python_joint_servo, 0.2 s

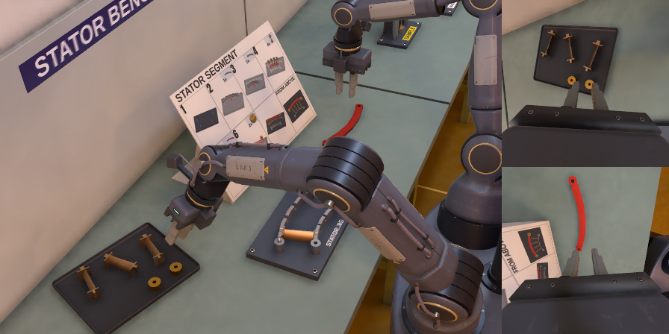R joints 4 14 -1 91 -20 75 -85, 442 -318 150, 0 0 -100, -100 8 0, 24. L joints 1 28 7 91 -52 46 17, 595 263 108, 46 19 -87, -20 -93 -31, 24. Torso joints 480. Base. Camera -8 985 1039, 38 -67 -64, -89 -45 -6
right.servo_j([0.071, 0.237, -0.019, 1.588, -0.357, 1.301, -1.489])
right.gripper.move(0.024)
left.servo_j([0.012, 0.493, 0.128, 1.580, -0.915, 0.796, 0.292])
left.gripper.move(0.024)
torso.move(0.480)
base.move(0.000, 0.000, 0.000)

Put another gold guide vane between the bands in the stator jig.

right.servo_j([0.071, 0.238, -0.019, 1.588, -0.357, 1.301, -1.489])
left.servo_j([0.141, 0.576, 0.197, 1.399, -0.833, 0.795, 0.017])
